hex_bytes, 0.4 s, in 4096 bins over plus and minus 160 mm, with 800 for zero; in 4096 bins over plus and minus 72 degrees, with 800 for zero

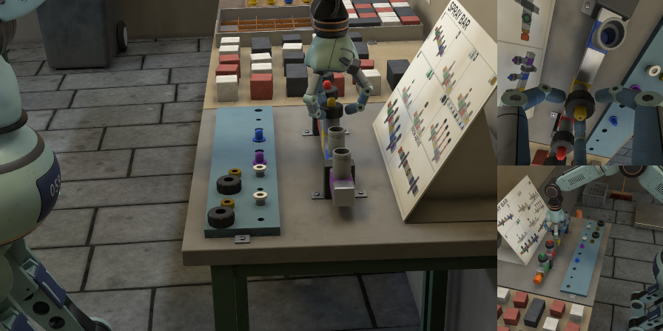R 129 548 1421, 0 100 1, -98 0 18, 47, tips 0 -31 132, 27 16 133, -27 15 133. Base. Camera 647, -2 41 91, 100 4 0

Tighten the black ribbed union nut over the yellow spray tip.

800800800803801AC9D3780086C80279F7CE8018107F2803800800800
